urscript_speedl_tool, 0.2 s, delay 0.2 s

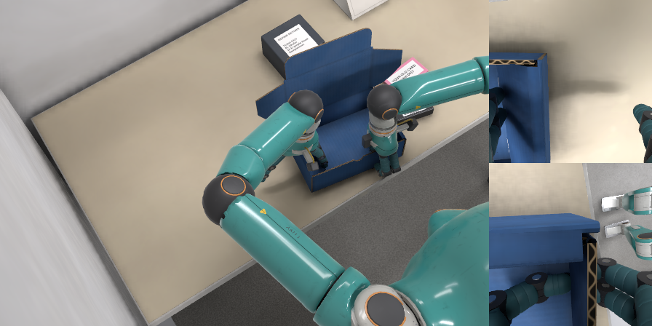R 186 1511 795, 3 100 -9, 38 -9 -92, 0, tips 0 -7 127, 12 9 129, -12 8 128. L -17 1465 769, -14 99 -6, -93 -15 -34, 126, tips 0 75 145, 12 -75 146, -12 -75 146. Base. Camera 2315, -8 88 47, 100 9 0

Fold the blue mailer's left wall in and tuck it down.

speedl(in_tool([0.000, 0.000, 0.000, 0.00, 0.00, 0.00]), a=5) # right
rq_move(255) # right
set_thumb([0.000, 0.000, 0.000]) # right
set_index([0.000, 0.000, 0.000]) # right
set_middle([0.000, 0.000, 0.000]) # right
speedl(in_tool([0.008, 0.054, -0.003, -0.26, 0.01, 0.00]), a=5) # left
rq_move(0) # left
set_thumb([0.000, 0.000, 0.000]) # left
set_index([0.000, 0.006, 0.000]) # left
set_middle([0.000, 0.000, 0.000]) # left
set_base([0.000, 0.000, 0.00])
